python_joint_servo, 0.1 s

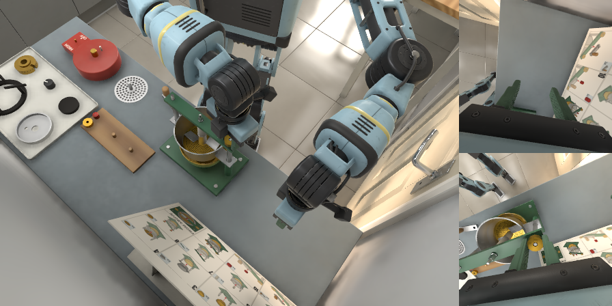R joints 103 -15 -93 50 -86 88 -86, 494 124 220, 0 0 -100, 50 87 0, 27. L joints 90 34 -81 61 80 -89 95, 593 307 153, 0 1 -100, 93 -36 0, 60. Torso joints 503. Base. Camera 832 217 884, -42 -11 -90, -32 95 3
right.servo_j([1.803, -0.254, -1.631, 0.869, -1.504, 1.540, -1.497])
right.gripper.move(0.027)
left.servo_j([1.577, 0.599, -1.409, 1.067, 1.404, -1.545, 1.655])
left.gripper.move(0.060)
torso.move(0.503)
base.move(0.000, 0.000, 0.000)

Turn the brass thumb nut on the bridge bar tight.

right.servo_j([1.806, -0.247, -1.635, 0.880, -1.499, 1.531, -1.047])
right.gripper.move(0.000)
